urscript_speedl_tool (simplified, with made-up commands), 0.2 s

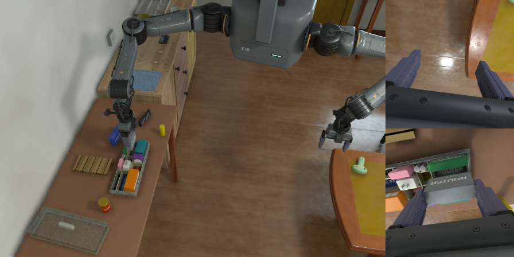R -309 1182 1021, 0 100 0, 13 0 99, 80. L 611 1228 987, 0 100 0, 97 0 -24, 94. Base. Camera 1974, -2 74 67, 100 2 0

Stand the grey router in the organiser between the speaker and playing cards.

right: speedl(in_tool([0.004, 0.001, 0.063, 0.00, 0.00, 0.00]), a=5)
right: rq_move(52)
left: speedl(in_tool([0.000, 0.000, 0.000, 0.00, 0.00, 0.00]), a=5)
left: rq_move(0)
set_base([0.000, 0.000, 0.00])
